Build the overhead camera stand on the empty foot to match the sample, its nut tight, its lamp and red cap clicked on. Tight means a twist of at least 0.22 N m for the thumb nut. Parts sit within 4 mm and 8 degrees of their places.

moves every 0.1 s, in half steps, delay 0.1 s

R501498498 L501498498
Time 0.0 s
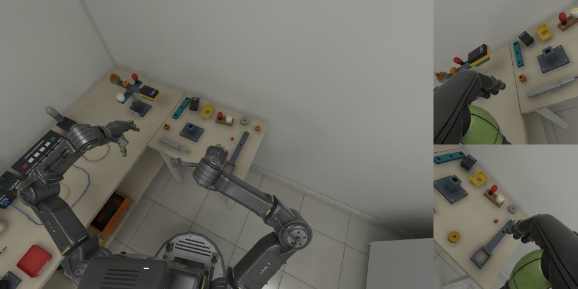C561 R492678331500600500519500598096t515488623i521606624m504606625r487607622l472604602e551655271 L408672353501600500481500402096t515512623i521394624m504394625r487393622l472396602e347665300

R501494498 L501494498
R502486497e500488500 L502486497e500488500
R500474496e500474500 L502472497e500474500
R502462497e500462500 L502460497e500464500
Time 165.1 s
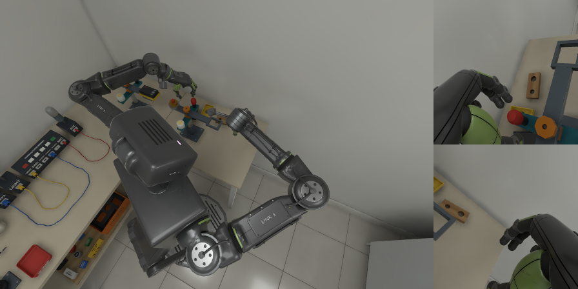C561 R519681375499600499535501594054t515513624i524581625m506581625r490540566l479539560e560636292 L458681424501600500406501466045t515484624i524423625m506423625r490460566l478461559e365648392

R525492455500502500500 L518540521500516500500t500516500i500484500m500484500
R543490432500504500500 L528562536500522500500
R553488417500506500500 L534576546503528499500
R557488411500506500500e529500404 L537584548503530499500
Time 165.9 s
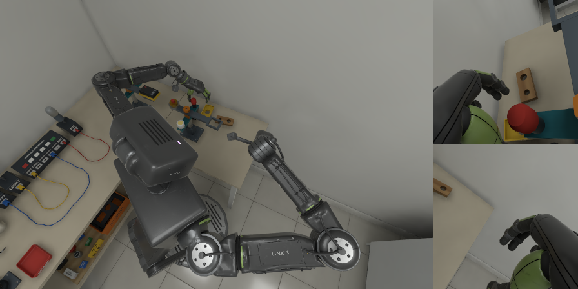C561 R538678345499600500541500591054t515513624i524581625m506581625r490540566l479539560e569637260 L470711442501600499400501503078t515500624i524407625m507407625r490460566l478461559e380652408

R555490407500508500500 L533584551503530499500
R555490407500508500500 L534586549503532499500
R555492407500508500500 L534582546503530499500
R552492408498508499500 L524566534503520499500
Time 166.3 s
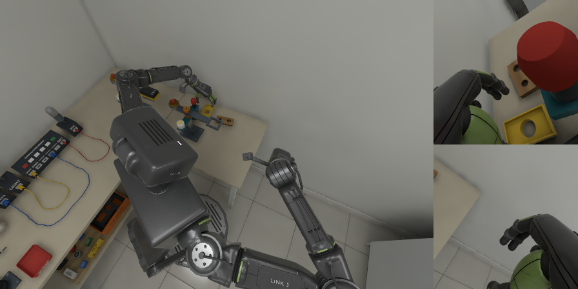C561 R550676326500600500546500589054t515513624i524581625m506581625r490540566l479539560e567641235 L478730453501600500403501525078t515500624i524407625m507407625r490460566l478461559e397658418

R552494408498508499500 L513548519503512499500
R553492406500508500500 L502524505
R553492406500508500500
R553492406500508500500 L498496499
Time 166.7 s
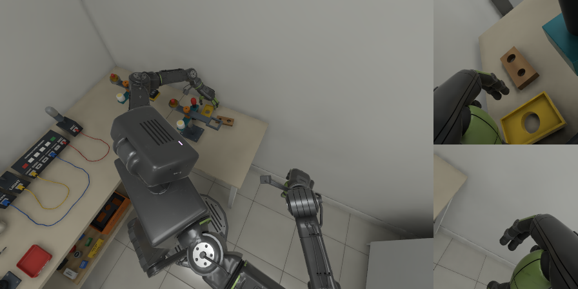C561 R561675306500600500551500586054t515513624i524581625m506581625r490540566l479539560e558646213 L481739457501600500406501533078t515500624i524407625m507407625r490460566l478461559e408664422

R551494405500508500500
R542500404498508499500
R531506400498510499500
R515512396500510500500
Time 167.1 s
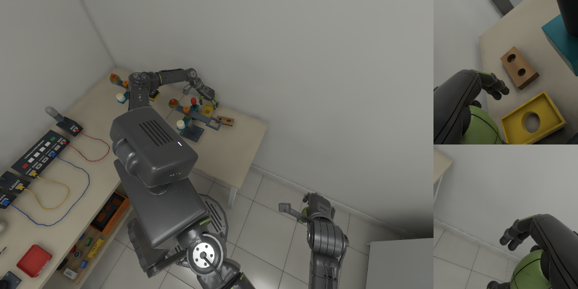C561 R571675285500600500556500583054t515513624i524581625m506581625r490540566l479539560e544650196 L481739457501600501406501533078t515500624i524407625m507407625r490460566l478461559e408664422

R504516395500510500500e410526440 Le502500501
R497518395498510499500e406530447
R497520400500510500500e411528462
R498516421500508500500
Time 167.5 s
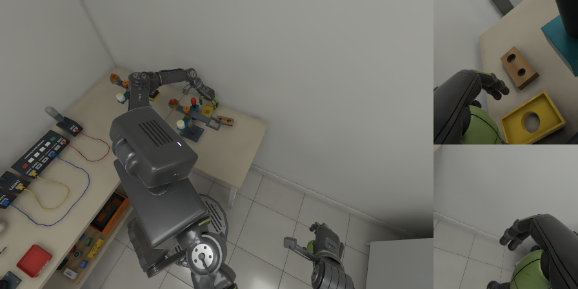C561 R572678263500600500563500578054t515513624i524581625m506581625r490540566l479539560e524656183 L481739457501600501406501533078t515500624i524407625m507407625r490460566l478461559e408664422

R498510446
R500504472497502501500
hold
hold
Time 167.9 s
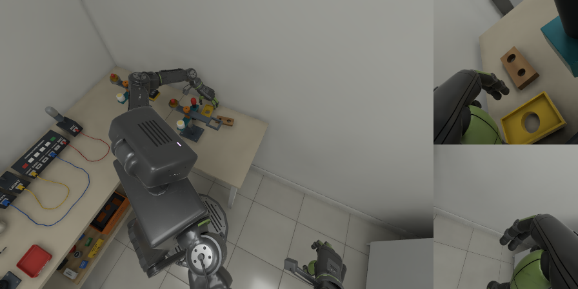C561 R572681253500600500565500576054t515513624i524581625m506581625r490540566l479539560e513659179 L481739457501600501406501533078t515500624i524407625m507407625r490460566l478461559e408664422

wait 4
L500498500
hold
hold
hold
L499516502t500493500i500506500m500505500
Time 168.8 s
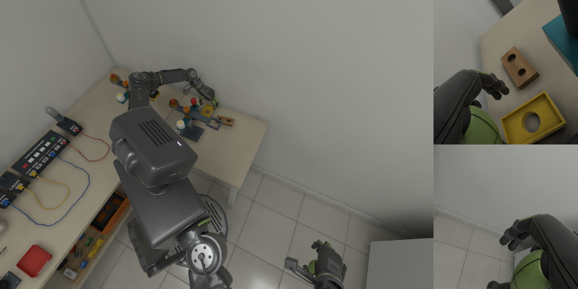C561 R572681253500600499565501576054t515513624i524581625m506581625r490540566l479539560e513659179 L481739457501600501406501533078t515500624i524407625m507407625r490460566l478461559e408664422

L499532506499500502500
L498540503t500493500i500506500m500505500
L499538502t500494500i500506500m500505500
L498528499t500494500i500506500m500505500
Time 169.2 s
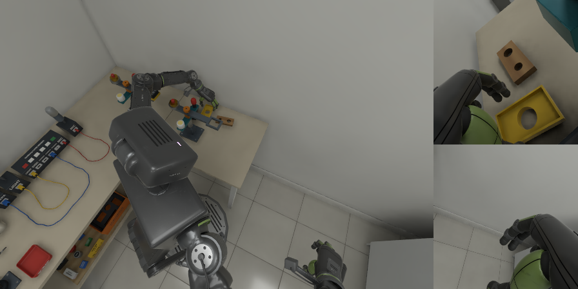C561 R572681253500600499565501576054t515513624i524581625m506581625r490540566l479539560e513659179 L481745458500600500406500533066t515493624i524413625m507411625r490460566l478461559e411666422

L498516499t500495500i500506500m500505500
L499506497t500495500i500505500m500505500
Lt499500500i500500501m500505500
Li500499500m500505500
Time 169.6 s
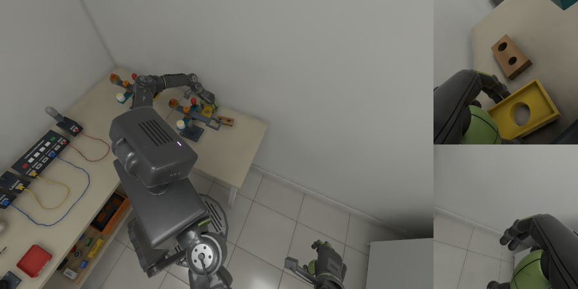C561 R572681253500600499565501576054t515513624i524581625m506581625r490540566l479539560e513659179 L481749458501600500406500533056t515489624i524419625m506418625r490460566l478461559e412669422

Lt501487499i499507499m500505499r500500499l501500499
Lt502472496i499514498m500511498r500500497l501500497
Lt503462491i499518497m499516496
Lr500500497l501500497
Lt503463490i498519497m499518495r500500497
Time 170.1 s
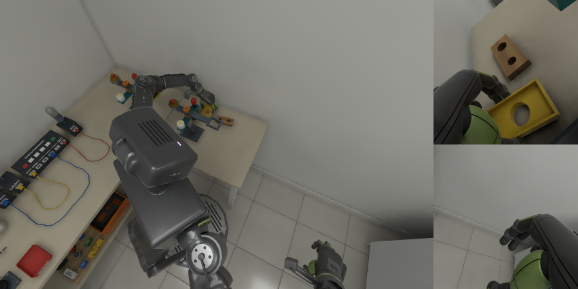C561 R572681253500600499565501576054t515513624i524581625m506581625r490540566l479539560e513659179 L480749458500600500406500533052t515487624i524420625m507419625r490460564l479461557e412669422

Ll500500498
Li498520497r500500497l500500498
L502500501
Lr500499497l500499498
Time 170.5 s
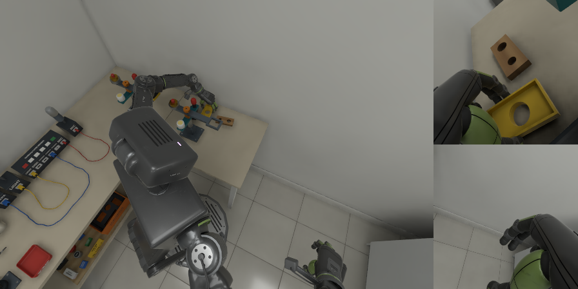C561 R572681253500600499565501576054t515513624i524581625m506581625r490540566l479539560e513659179 L480749458500600500406500533052t515486624i523420625m506419625r490460560l479461554e412669422

hold
hold
L501478494498504499500r500499498l500499499e496486503
L505452487498508499500e491474504
